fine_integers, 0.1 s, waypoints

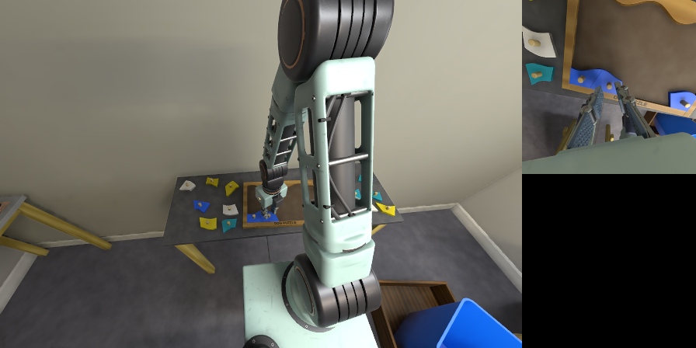R 326 59 69, 0 0 -100, 45 -89 -1, 28. Base. Camera -5 127 741, 62 -6 -78, -10 -99 0
32557,5905,6895,-30514,-7251,59,2833,0,0,0

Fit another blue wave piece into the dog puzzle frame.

35486,16133,10085,-30036,-9131,60,2833,-8,-3,0
